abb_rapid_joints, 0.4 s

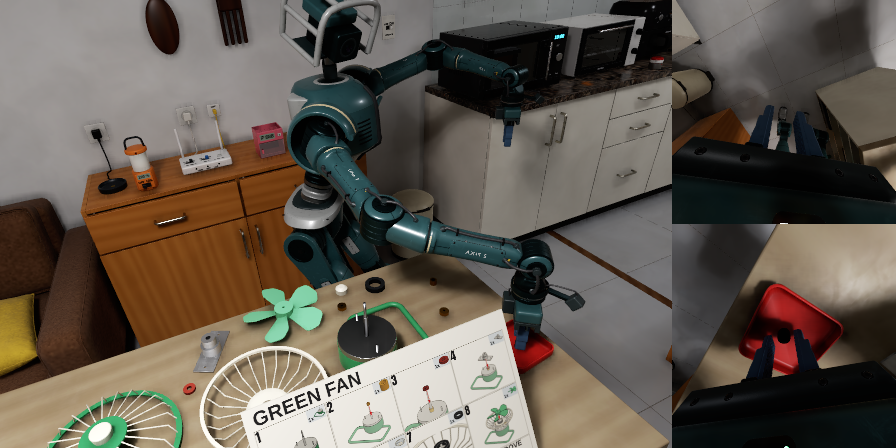R joints 66 53 -73 53 80 -80 2, 532 -492 31, 0 0 -100, -5 -100 0, 28. L joints 109 37 -114 78 -73 81 37, 549 237 196, 0 0 -100, 1 -100 0, 29. Torso joints 415. Base. Camera 363 -1224 759, -24 82 -52, 97 23 -9
T_ROB_R: MoveAbsJ [66.4,53.2,-72.9,53.0,80.1,-79.9,1.7], vmax, fine, tool0;
T_ROB_R: g_MoveTo 27.6;
T_ROB_L: MoveAbsJ [108.6,36.6,-114.2,77.7,-72.6,81.2,37.1], vmax, fine, tool0;
T_ROB_L: g_MoveTo 28.5;
Set_torso [414.7];
Set_base [0.0,0.0,0.0];

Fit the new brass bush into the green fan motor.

T_ROB_R: MoveAbsJ [63.8,63.3,-71.9,78.4,79.8,-81.9,13.0], vmax, fine, tool0;
T_ROB_L: MoveAbsJ [108.6,36.5,-114.2,77.6,-72.6,81.2,37.1], vmax, fine, tool0;
Set_base [-0.2,-0.1,0.0];
